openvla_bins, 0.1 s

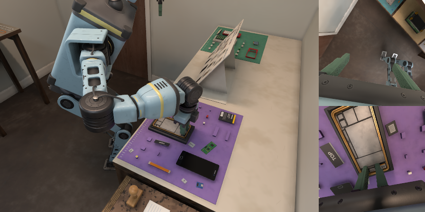R 102 96 865, 0 73 68, 55 -57 61, 18. L 6 -630 1393, 0 74 68, 1 68 -74, 110. Base. Camera 689, 0 -74 -68

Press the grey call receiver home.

128 128 128 128 128 128 43 128 128 128 128 128 128 255 128 128 128
